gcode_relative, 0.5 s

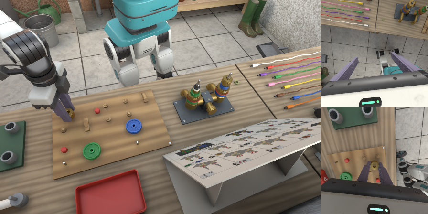R 349 -495 893, 0 0 -100, -84 55 0, 31. L 341 228 1179, 0 0 -100, 0 -100 0, 128. Base. Camera 771 -459 1429, -43 36 -83, 57 82 6

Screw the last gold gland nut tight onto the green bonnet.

T1 G91 G1 X23.7 Y48.0 Z25.7 A-0.1 B-0.2 C19.6 S21.1
